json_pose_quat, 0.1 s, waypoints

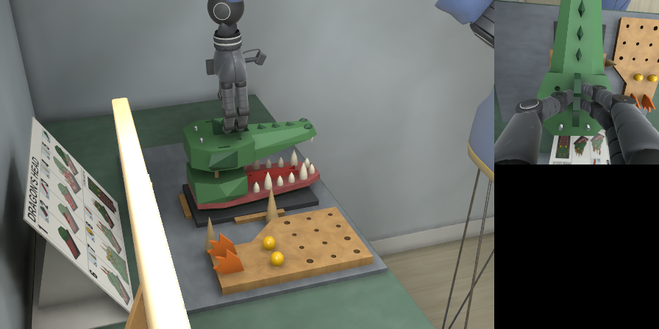R 755 -153 223, 0 0 -100, -14 99 0, 6, tips 0 -14 176, 15 14 178, -15 14 178. Base. Camera 870 1090 809, -10 -87 -49, -99 13 -3
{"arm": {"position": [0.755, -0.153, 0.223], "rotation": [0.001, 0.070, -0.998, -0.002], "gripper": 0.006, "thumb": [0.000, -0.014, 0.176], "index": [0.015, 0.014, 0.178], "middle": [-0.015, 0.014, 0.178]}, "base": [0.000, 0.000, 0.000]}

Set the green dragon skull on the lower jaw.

{"arm": {"position": [0.755, -0.153, 0.222], "rotation": [0.011, 0.070, -0.997, -0.011], "gripper": 0.000, "thumb": [0.000, 0.006, 0.166], "index": [0.015, -0.003, 0.171], "middle": [-0.015, -0.003, 0.171]}}
